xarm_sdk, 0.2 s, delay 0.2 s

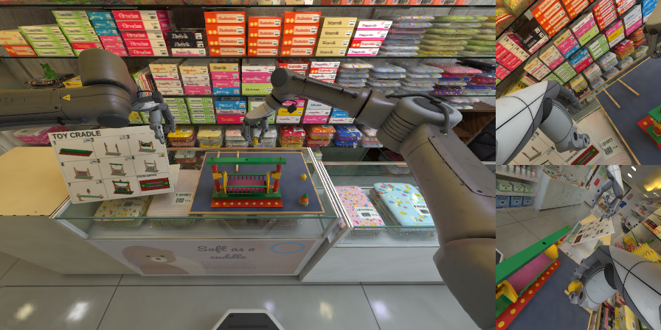R 694 -27 1099, 0 0 -100, -10 99 0, 18, tips 15 31 135, 26 65 136, 7 67 135, -11 45 61. L 614 273 1179, -1 0 -100, -100 -1 1, 49, tips 13 -18 134, 25 -84 135, 7 -84 136, -11 -43 71. Base. Head 0 43. Camera 140 1 1483, 73 0 -68, 0 -100 0
right.set_servo_cartesian([693.5, -26.6, 1099.5, 179.9, 0.3, -174.2])
right.set_gripper_position(150)
right.move_thumb(15.4, 31.3, 134.5)
right.move_index(26.2, 64.9, 136.2)
right.move_middle(6.7, 66.7, 135.0)
right.move_ring(-11.1, 45.4, 61.0)
left.set_servo_cartesian([614.4, 273.0, 1179.2, 179.7, 0.2, -89.6])
left.set_gripper_position(405)
left.move_thumb(13.3, -18.2, 133.7)
left.move_index(25.4, -83.6, 135.5)
left.move_middle(6.8, -84.0, 135.6)
left.move_ring(-10.9, -43.4, 71.1)
base.move(0.0, 0.0, 0.0)
head.move(0.0, 42.9)

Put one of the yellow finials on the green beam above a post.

right.set_servo_cartesian([661.9, 14.6, 1163.2, 179.6, -0.2, -181.3])
right.set_gripper_position(30)
right.move_thumb(17.2, 48.4, 129.8)
right.move_index(24.2, 55.2, 133.1)
right.move_middle(6.5, 60.0, 132.3)
right.move_ring(-11.1, 46.1, 59.8)
left.set_servo_cartesian([614.3, 273.0, 1179.5, 179.7, 0.2, -89.6])
left.move_thumb(13.1, -18.3, 133.6)
left.move_index(25.3, -83.3, 135.4)
left.move_middle(6.8, -83.4, 135.5)
left.move_ring(-10.9, -43.5, 71.0)
head.move(0.2, 42.9)
